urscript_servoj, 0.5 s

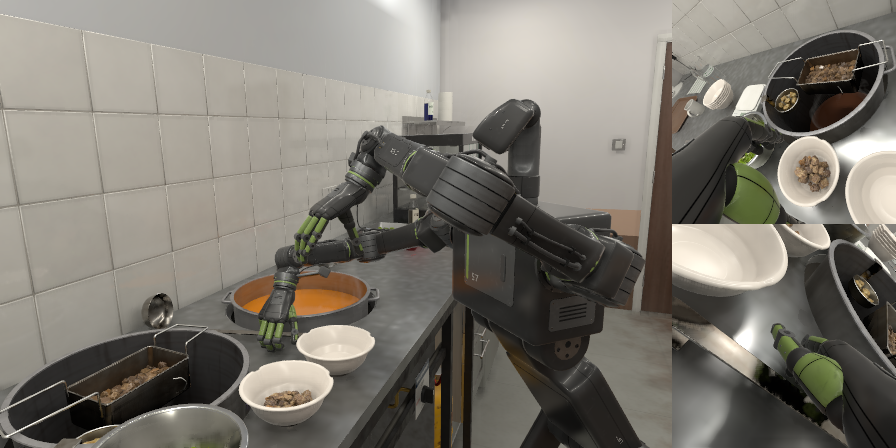R joints 45 62 -44 98 88 -66 -30, 479 -294 -1, -3 -3 -100, 59 81 -4, 0, tips 64 95 80, 23 80 105, 4 83 109, -14 79 106, -24 38 55. L joints 117 10 -80 99 82 -100 87, 423 -48 290, 0 0 -100, -100 0 0, 96, tips 15 12 123, 21 -106 124, 4 -106 125, -13 -107 122, -28 -104 102. Torso joints 441. Camera 667 768 510, -29 -94 -19, -95 31 -3
servoj([0.7793, 1.0812, -0.7741, 1.7023, 1.5326, -1.1460, -0.5264]) # right
rq_move(255) # right
set_thumb([0.064, 0.095, 0.080]) # right
set_index([0.023, 0.080, 0.105]) # right
set_middle([0.004, 0.083, 0.109]) # right
set_ring([-0.014, 0.079, 0.106]) # right
set_little([-0.024, 0.038, 0.055]) # right
servoj([2.0507, 0.1801, -1.3916, 1.7298, 1.4312, -1.7421, 1.5242]) # left
rq_move(0) # left
set_thumb([0.015, 0.012, 0.123]) # left
set_index([0.021, -0.106, 0.124]) # left
set_middle([0.004, -0.106, 0.125]) # left
set_ring([-0.013, -0.107, 0.122]) # left
set_little([-0.028, -0.104, 0.102]) # left
set_torso([0.441])

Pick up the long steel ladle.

servoj([0.7611, 1.0968, -0.7708, 1.6995, 1.5466, -1.1370, -0.5462]) # right
set_thumb([0.065, 0.095, 0.080]) # right
set_index([0.023, 0.081, 0.106]) # right
set_middle([0.004, 0.084, 0.111]) # right
set_little([-0.024, 0.038, 0.056]) # right
servoj([2.0504, 0.1770, -1.3927, 1.7251, 1.4305, -1.7416, 1.5223]) # left
